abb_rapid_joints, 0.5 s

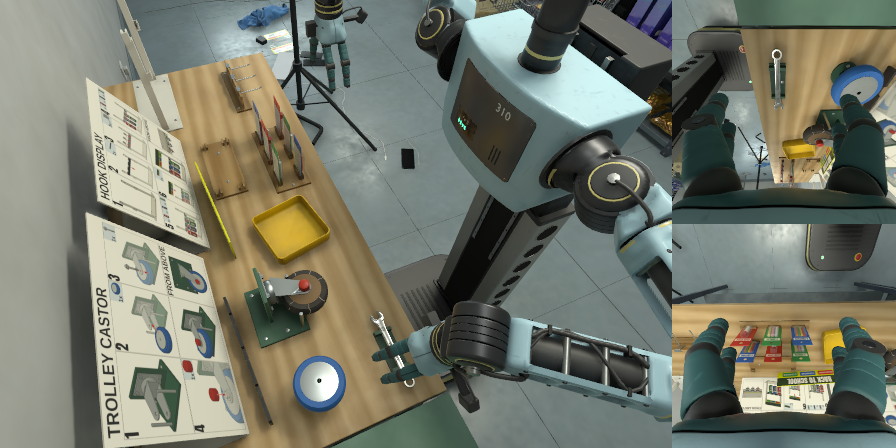R joints 37 137 -33 136 -55 74 103, 271 -389 1085, 0 0 -100, 0 100 0, 112, tips 19 -66 131, 19 66 131, -19 66 131, -19 -66 131. L joints 58 86 -58 125 99 -79 -143, 379 283 990, 4 -27 -96, 100 1 4, 112, tips 19 66 131, 19 -66 131, -19 -66 131, -19 66 131. Torso joints 721. Base. Camera 596 440 1672, -23 -54 -81, -93 38 1
T_ROB_R: MoveAbsJ [36.6,136.9,-32.7,136.2,-54.7,73.7,103.4], vmax, fine, tool0;
T_ROB_R: g_MoveTo 111.7;
T_ROB_R: Set_thumb [18.6,-65.8,131.2];
T_ROB_R: Set_index [18.6,65.7,131.2];
T_ROB_R: Set_middle [-18.6,65.7,131.2];
T_ROB_R: Set_ring [-18.6,-65.7,131.2];
T_ROB_L: MoveAbsJ [57.6,86.3,-58.1,125.1,98.8,-79.4,-142.6], vmax, fine, tool0;
T_ROB_L: g_MoveTo 111.7;
T_ROB_L: Set_thumb [18.6,66.1,131.1];
T_ROB_L: Set_index [18.6,-66.0,131.1];
T_ROB_L: Set_middle [-18.6,-66.0,131.1];
T_ROB_L: Set_ring [-18.6,66.1,131.0];
Set_torso [721.1];
Set_base [0.0,0.0,0.0];

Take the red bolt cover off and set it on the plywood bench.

T_ROB_L: MoveAbsJ [57.6,86.3,-57.9,124.7,100.7,-81.5,-143.0], vmax, fine, tool0;
T_ROB_L: Set_index [18.6,-66.1,131.0];
T_ROB_L: Set_middle [-18.6,-66.1,131.0];
T_ROB_L: Set_ring [-18.6,66.2,131.0];
Set_base [0.0,-0.1,0.0];
